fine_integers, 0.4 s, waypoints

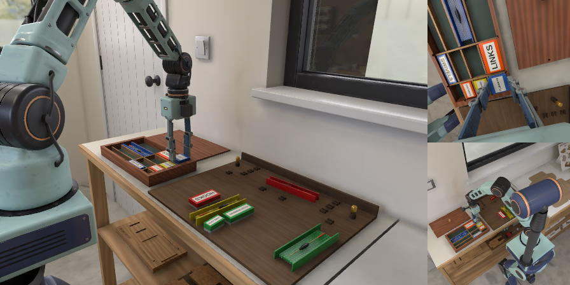R 480 198 63, 0 0 -100, 100 4 0, 46. Base. Camera -46 -588 433, 61 72 -34, 76 -65 1
48048,19759,6342,21759,22626,-59,4574,0,0,0

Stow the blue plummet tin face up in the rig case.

48051,19762,6126,21760,22621,-49,6100,5,-2,-1
